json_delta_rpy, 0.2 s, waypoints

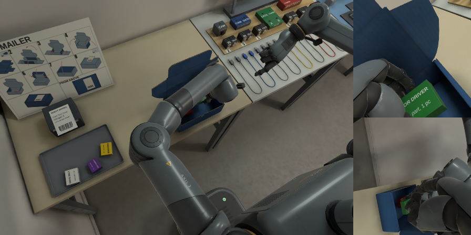R 536 -303 1084, 44 24 -87, -49 87 0, 0, tips 35 77 94, 30 110 120, 6 40 65, -13 37 59. L 565 -72 950, -3 2 -100, -100 -2 3, 44, tips 17 -16 124, 26 -77 125, 6 -76 125, -13 -42 57. Base. Camera 213 315 1791, 34 -26 -90, -49 -87 7

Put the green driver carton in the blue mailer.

{"right": {"position": {"x": -0.3, "y": 0.8, "z": 0.5}, "rotation": {"roll": 0.0, "pitch": 0.2, "yaw": 0.2}, "thumb": {"thumb_x": 0.0, "thumb_y": 0.2, "thumb_z": -0.3}, "index": {"index_x": 0.1, "index_y": 1.2, "index_z": -0.3}, "middle": {"middle_x": 0.0, "middle_y": -0.3, "middle_z": 0.3}, "ring": {"ring_x": 0.1, "ring_y": 0.0, "ring_z": -0.1}}, "left": {"position": {"x": 3.5, "y": -13.1, "z": -65.2}, "rotation": {"roll": -0.7, "pitch": -1.0, "yaw": -0.8}, "grip": 0.31, "thumb": {"thumb_x": 1.7, "thumb_y": -19.4, "thumb_z": -3.2}, "index": {"index_x": -0.9, "index_y": 10.0, "index_z": -1.4}, "middle": {"middle_x": 0.0, "middle_y": 9.9, "middle_z": -2.3}, "ring": {"ring_x": 0.2, "ring_y": 0.8, "ring_z": 0.7}}}
